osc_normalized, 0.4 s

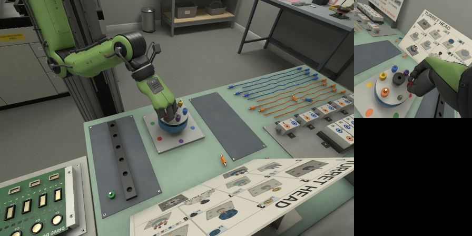R 486 -223 959, 4 9 -99, 92 -39 0, 8, tips 16 34 124, 24 58 125, 6 57 125, -10 43 56. Base. Camera 665 -560 1365, -26 62 -74, 90 43 5

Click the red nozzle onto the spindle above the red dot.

[-0.001, -0.001, 0.002, 0.000, 0.000, -0.007, 0.72, -0.011, -0.135, 0.042, 0.011, 0.074, 0.019, 0.003, 0.078, 0.025, 0.000, 0.000, 0.000, 0.000, 0.000, 0.000]
